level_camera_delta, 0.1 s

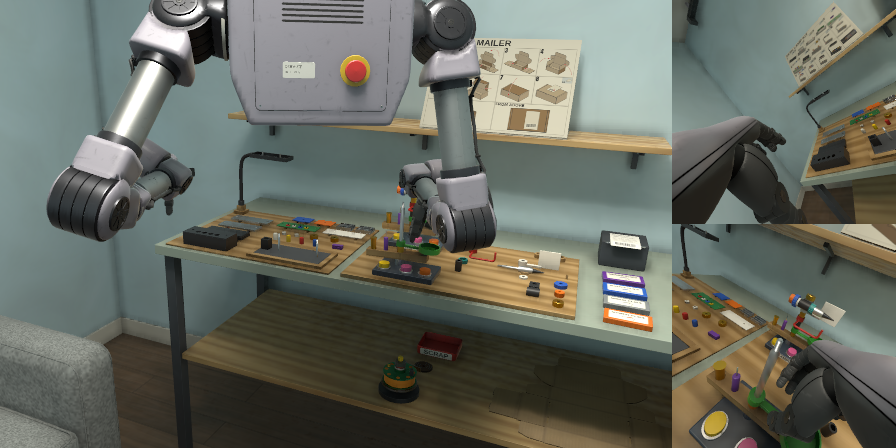R 215 481 1438, -24 97 5, 22 0 98, 31, tips 15 24 124, 23 70 126, 5 70 126, -11 40 66, -27 38 60. L -378 346 1315, -6 86 50, 10 50 -86, 96, tips 15 12 123, 26 -105 124, 5 -106 125, -16 -106 122, -40 -102 103. Base. Camera 1377, 1 30 95, 100 -2 0

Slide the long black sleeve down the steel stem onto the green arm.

R546490494500496501499t500500500i500500500m500500500r500501500l500500500 L500500500500500500500t500500500m500500500l500500500 B500500500
